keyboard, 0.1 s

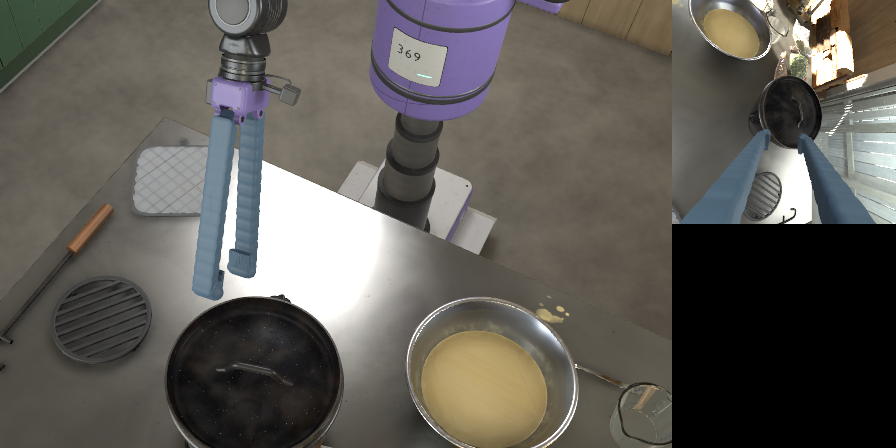R -107 1082 672, -7 83 -55, -45 -52 -73, 73. Camera 1343, 5 81 58, 100 -6 0

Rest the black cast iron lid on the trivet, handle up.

> d10 r4 s14 q3 j2 x6
